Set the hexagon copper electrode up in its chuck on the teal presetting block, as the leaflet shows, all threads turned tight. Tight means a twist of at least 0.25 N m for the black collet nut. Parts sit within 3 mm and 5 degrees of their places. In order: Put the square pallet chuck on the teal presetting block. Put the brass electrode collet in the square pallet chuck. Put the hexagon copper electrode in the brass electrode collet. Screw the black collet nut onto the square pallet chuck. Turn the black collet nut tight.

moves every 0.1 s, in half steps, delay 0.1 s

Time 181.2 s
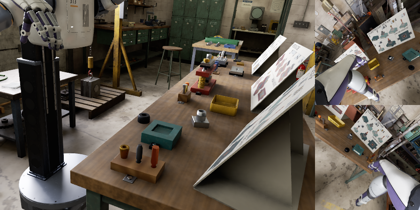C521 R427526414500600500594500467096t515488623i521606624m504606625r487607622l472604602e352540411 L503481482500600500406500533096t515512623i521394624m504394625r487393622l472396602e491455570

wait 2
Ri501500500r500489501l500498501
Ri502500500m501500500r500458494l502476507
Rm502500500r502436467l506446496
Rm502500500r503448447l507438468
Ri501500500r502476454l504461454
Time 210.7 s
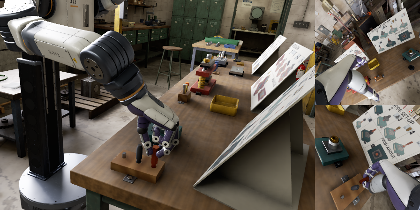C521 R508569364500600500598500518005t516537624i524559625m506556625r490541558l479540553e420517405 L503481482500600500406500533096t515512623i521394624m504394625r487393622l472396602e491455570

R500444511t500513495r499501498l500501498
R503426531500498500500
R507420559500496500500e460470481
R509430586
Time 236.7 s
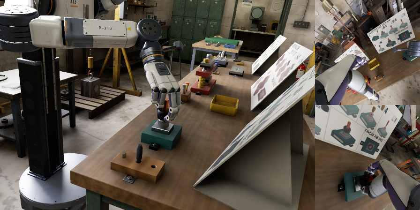C521 R514565405500600500546500411032t516523624i524570625m506571625r490542556l478542551e419518404 L503481482500600500406500533096t515512623i521394624m504394625r487393622l472396602e491455570

R499500499499596501500
R497500500499578501500
R497500500499558501500i498489497m500488495r500501500
R496500499500534500500t500512498i499495499m500494498
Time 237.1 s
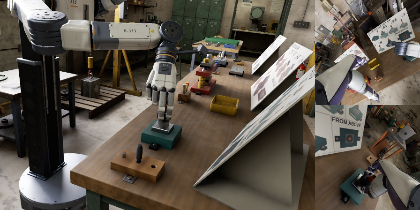C521 R514565405500600500489500401033t515522624i524569625m506570625r490542556l478542551e433520413 L504481482500600500406500533096t515512623i521394624m504394625r487393622l472396602e491455570

Rt500499500i500501500m500501500r500499500
R496500499501494501500t500498500i500503500m500502500r500499500
R497500500501476501500t500496500i500505500m500505500e484492485
R500500500500466500500t499495500i500507500m500507500r500499502l500499502
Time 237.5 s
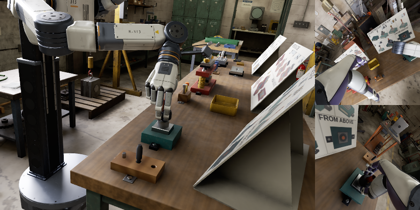C521 R513565405500600500481500402037t516519624i524571625m506572625r490542556l478542551e436520416 L503481482500600500406500533096t515512623i521394624m504394625r487393622l472396602e491455570

R500500500500466500500m500505500r500499504l500499503
R500500500500470500500t500498500l501497504
R500500500500472500500t500501500r500499506l501499505
R501500501500472500500
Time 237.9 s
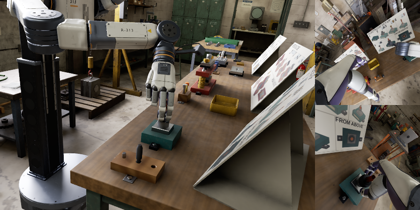C521 R513565405500600500502500400047t515515624i524577625m506577625r490541560l478539554e432519412 L503481482500600500406500533096t515512623i521394624m504394625r487393622l472396602e491455570

R500500500500472500500r500500504l500500503
R500500500500454500500r500500502
R500500500501424499500r500500502l500500502e436490460
R499500499501400499500
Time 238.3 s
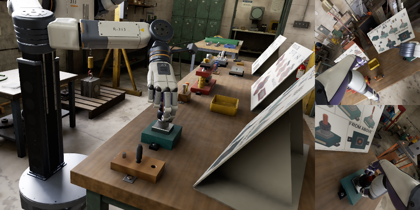C521 R514565405500600500528500404046t515516624i524577625m506577625r490540565l478539558e427519409 L503481482500600500406500533096t515512623i521394624m504394625r487393622l472396602e491455570

R499500499501390499500
R499500501500390500500
R500498500501392499500e443486476
R500498500501398499500e459480482
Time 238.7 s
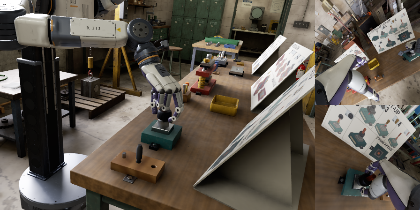C521 R513565405499600500584501446046t515516624i524577625m506577625r490540566l478539559e413517401 L503481482500600500406500533096t515512623i521394624m504394625r487393622l472396602e491455570

R501498499501404499500
R501498499501408499500
R501498499501408499500
R501500499501408499500
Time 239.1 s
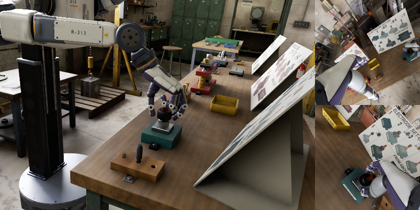C521 R513565405499600499600501506046t515516624i524577625m506577625r490540566l478539559e408515399 L503481482500600500406500533096t515512623i521394624m504394625r487393622l472396602e491455570

R503500500501404499500
R501500501501400499500
R501500501501400499500
R501500501500406500500
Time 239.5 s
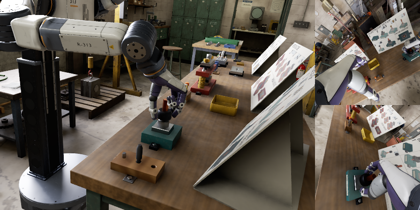C521 R513565405500600500576500564046t515516624i524577625m506577625r490540566l478539559e416518403 L503481482500600500406500533096t515512623i521394624m504394625r487393622l472396602e491455570

R500500500500422500500t500505500i499495500m500495500
R500498500500440500500
R500498500499462501500t500505500i500495500m500495500
Rt500504500i501500500m500495500
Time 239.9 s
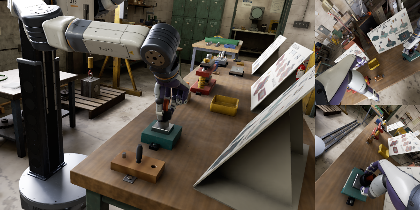C521 R514565405501600501538499593038t515520624i524574625m506573625r490540566l478539559e432517412 L503481482500600500406500533096t515512623i521394624m504394625r487393622l472396602e491455570

R499500499499494501500t500504500i500501500m500499500
Rt500504499i499498499m500498499
Rt501513497i499492499m500493498r500500498l501500498
R500500500500504500500t502522494i499487498m500487496r500500497
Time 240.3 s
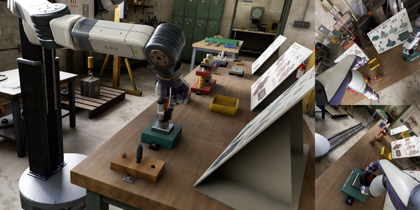C521 R513565405500600500533500594036t515523624i524573625m506573626r490540566l478539559e436515414 L503481482500600500406500533096t515512623i521394624m504394625r487393622l472396602e491455570

R500500500500514500500t502520495i499489498l501500497e478498482
R499500499500530500500t501516496i499492498m500491497r500500497
R499500499500552500500t501517496r500500497l500500498
R499500499500572500500t502520494i498491498m499490496l500500498
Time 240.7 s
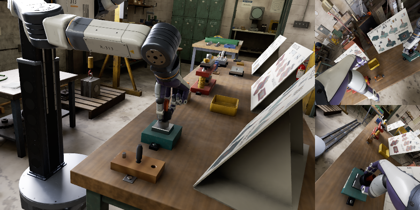C521 R514565405500600500545500589033t515523624i524571625m507571625r490540562l479539556e433515412 L503481482500600500406500533096t515512623i521394624m504394625r487393622l472396602e491455570

R499500499499590499500t503522494i498489498m499488496r500500497l500500498
R499500499499600499500t503523493l500501498
R499500499500600497500r500501497l500501498
R500500497501596499500t502522493i498488497l500501498e442478474
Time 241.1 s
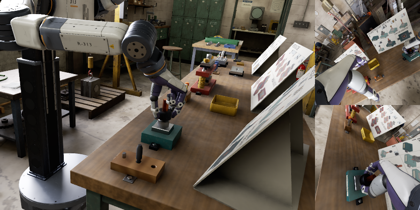C521 R513565405499600499587501550033t516524624i524572625m506571625r490540559l479540554e416517403 L503481482500600500406500533096t515512623i521394624m504394625r487393622l472396602e491455570

R501500499501592499500
R501500499500590500500r499501498l500501498e477490492
R501500499500590500500t500520495i499489498m500489497
R500500497500596500500t501522493i499488497m500488496
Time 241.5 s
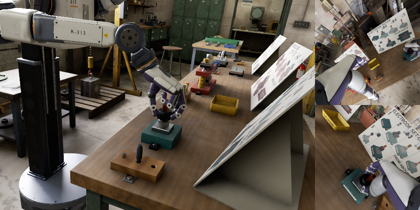C521 R513565406500600500600500491032t516524624i524572625m506571625r490541557l478541552e407514399 L503481482500600500406500533096t515512623i521394624m504394625r487393622l472396602e491455570

R500500497500602500500r500502499
R501500499500606500500
R501500499499610501500t500523493
R501500499499612501500t500521494i498490498m500490497e583504538
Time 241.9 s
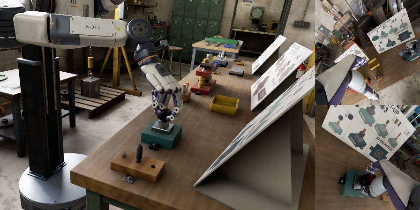C521 R513565406500600501573501431032t516523624i525571625m506570625r490543556l478542551e412516401 L503481482500600500406500533096t515512623i521394624m504394625r487393622l472396602e491455570

R500500497499612501500t500522494
R500500497499604501500t501523493i498489497m500489496
R499502499499592501500
R499502499499572501500
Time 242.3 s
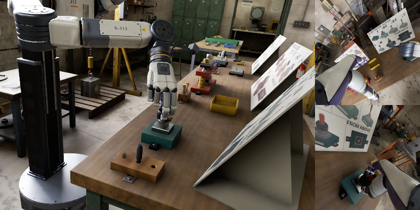C521 R514565406500600500510500400032t514523624i524571625m506571625r490543556l478542551e428517409 L503481482500600500406500533096t515512623i521394624m504394625r487393622l472396602e491455570

R499500499500552500500t502517496i498493499m500492498
R497500497500530500500t501508499i499497500m500497499
Rt500499500i500501500m500501500
R499500499499490501500t500498500i500503500m500503500
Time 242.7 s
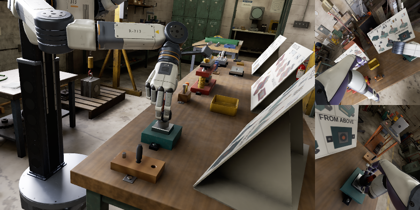C521 R514565405500600500478500402034t515522624i524571625m506570625r490543556l478542551e436519415 L503481482500600500406500533096t515512623i521394624m504394625r487393622l472396602e491455570

R499500499500472500500t500497500i500505500m500505500
R499500499500450500500t500496500i500506500m500506500r500498504l500499503e460490467
R499502499501430501500t500496500i500504500
R500500500501412501500t500497500r500498507l501498506
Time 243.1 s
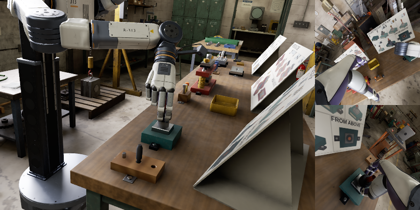C521 R513565405500600499500499400044t515517624i524576625m506576625r490542557l478541552e433518413 L503481482500600500406500533096t515512623i521394624m504394625r487393622l472396602e491455570

R501500501501398499500t500499500r500499505
R501500501501390499500t500501500r500500504l500500503e413488452
R499500501501390499500r500500502l500500502
R499498501501390499500r500500502l500500502
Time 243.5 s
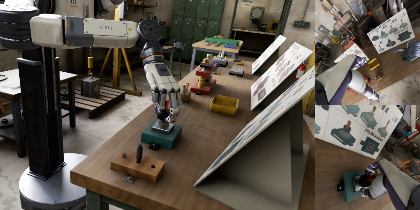C521 R514566405499600500562500421046t515516624i524577625m506577625r490541563l478540557e419517404 L503481482500600500406500533096t515512623i521394624m504394625r487393622l472396602e491455570

R499498501501392499500r500500502
R501498499501396499500e464484485
R501500499501404499500r500500501
R503498500503410497500
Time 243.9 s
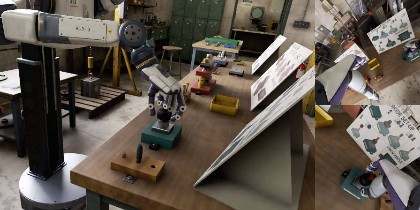C521 R513566405499600499598501480046t515516624i524577625m506577625r490541565l478539559e408515399 L503481482500600500406500533096t515512623i521394624m504394625r487393622l472396602e491455570

R503498500503412497500
R503498500501412499500
R501500499501406499500
R500500500500400500500
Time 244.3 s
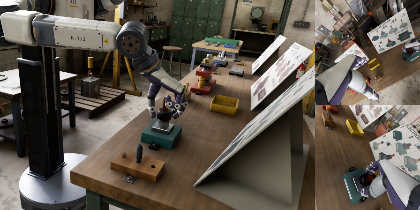C521 R513565405499600500593501537046t515516624i524577625m506577625r490540566l478539559e410515400 L503481482500600500406500533096t515512623i521394624m504394625r487393622l472396602e491455570

R501500501501400499500
R501500501500408500500t500501500i500499500
R501500501500422500500t500505500i500490500m500490500
R501500501500442500500
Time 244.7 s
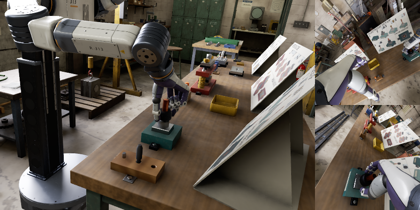C521 R513566405500600500553500585045t515517624i524577625m506577625r490540566l478539559e425517407 L503481482500600500406500533096t515512623i521394624m504394625r487393622l472396602e491455570

R500498500500464500500t500505500i500495500m500496500
Rt500500501i499502500m500502500
R497500497t501509499i499495499m500496499r500500499
Rt501518496i498489498m500490497r500500497l501500497
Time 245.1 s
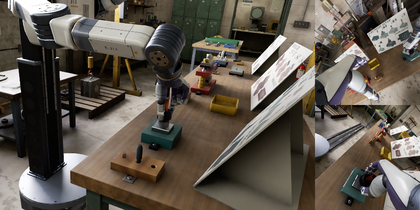C521 R514565405500600501533499594037t515520625i524573626m506572625r490540566l478539559e436515414 L504481482500600500406500533096t515512623i521394624m504394625r487393622l472396602e491455570

Rt502525492i498485496m500486495
R499500499499504501500t502523493r500500497
R499500499499516501500t502525492i499484496m500485495r500500497l501500498e476500482
R499500499499532499500t502517496i499489498m500490497l500500498
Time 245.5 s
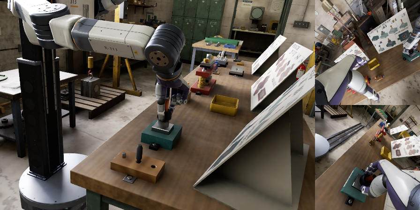C521 R514565405500600500535500594033t515523624i523571625m506570625r490540562l479539556e436515414 L504481482500600500406500533096t515512623i521394624m504394625r487393622l472396602e491455570

R499500499499554499500t503520495i499488498m500488497r500500497l500500498
R497500497500574500500t503523494i498487497m499487496r500500497l500500498e410506446
R499500496500592500500t503525493i498485497m499486496l500501498
R497500497500602500500t503525493i498485496r500501497l500501498
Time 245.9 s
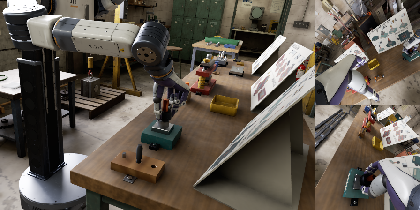C521 R514565405499600500567501574033t515523624i524571626m506570625r490540559l479540554e424517407 L503481482500600500406500533096t515512623i521394624m504394625r487393622l472396602e491455570

R499500499500602500500
R499500499501596499500m500486495l500501499
R499502499500590497500
R499500499499590499500r499501499l500501499
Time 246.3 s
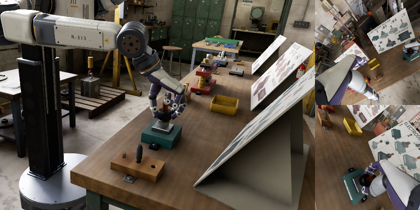C521 R514565405499600500598500519032t515523624i524570626m506570625r490541557l478541552e410515400 L503481482500600500406500533096t515512623i521394624m504394625r487393622l472396602e491455570

R499500499500592500500
R499502499500596500500
R499502499500600500500
R499500499499608501500
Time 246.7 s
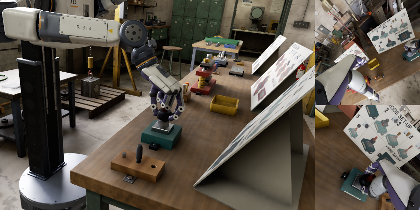C521 R514565405500600501591500459032t515523624i525570626m506570625r490542556l478542551e408513399 L503481482500600500406500533096t515512623i521394624m504394625r487393622l472396602e491455570

R499500499499610501500t503524493m500487496r500501500
R500500500499612501500
R499500499500612500500t502521494i498487497m499489496e584506545
R500500500500604500500t501518496i498490498m499491497r500501499
